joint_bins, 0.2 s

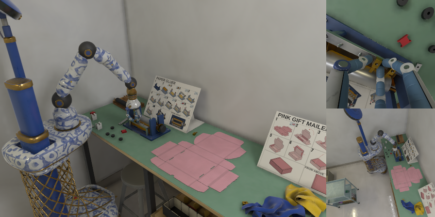R joints 54 29 15 115 -11 37 -108, 370 -272 87, 1 1 -100, 25 97 1, 19, tips 0 -28 146, 10 7 147, -10 6 146. Torso joints 518. Base. Camera -867 -1330 915, 75 50 -43, 53 -84 -6

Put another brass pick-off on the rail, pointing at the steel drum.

129 124 129 127 130 133 127 31 128 128 128 128 127 128 128 128 128 128 128 128 128
